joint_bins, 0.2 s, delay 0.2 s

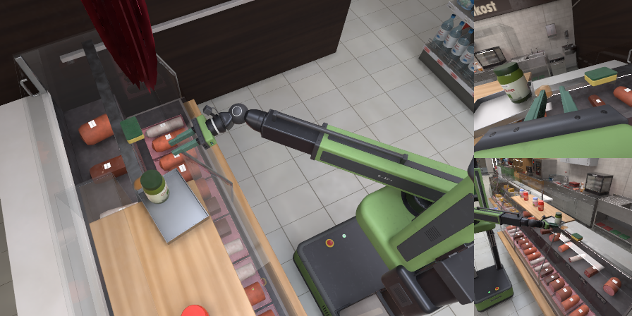R joints -41 161 67 -47 -74, 583 690 1246, 7 96 -29, 100 -7 0, 32. Torso joints 819. Camera -108 747 2312, 45 -19 -87, -43 -90 -2

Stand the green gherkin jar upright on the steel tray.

129 128 131 118 124 73 128
